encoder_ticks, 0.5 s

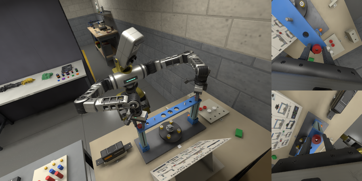R joints 109 30 -97 93 107 -92 -72, 452 -106 1047, 0 0 -100, -71 -70 0, 39. L joints 115 62 -104 94 102 -97 69, 449 344 1047, 0 0 -100, -61 79 0, 39. Torso joints 401. Base. Camera 907 -229 1685, -75 24 -61, 41 90 -16
3289,2387,947,3109,3263,1000,1230,39,3352,2751,865,3113,3210,941,2830,39,401,0,0,2048

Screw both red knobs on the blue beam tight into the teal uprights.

3256,2388,992,3108,3236,970,541,39,3380,2750,828,3115,3222,956,3516,39,401,0,0,2048
